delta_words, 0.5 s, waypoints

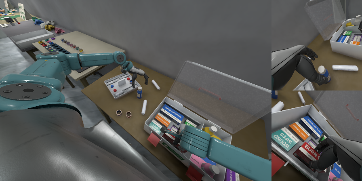R 212 514 107, -10 98 -19, 65 21 73, 35, tips 15 21 124, 21 71 126, 4 71 126. L 30 450 425, 11 95 -29, -94 0 -35, 76, tips 15 -1 125, 21 -92 126, 4 -92 125. Base. Camera 592, 0 77 64, 100 0 0

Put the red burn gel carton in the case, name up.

R left 2 down 22 near 3 tipaway 0 close 14t501510498i500493499m500496499 L down 33 near 2 tipaway 0 close 30t500487500i500516500m500516500 B500500500
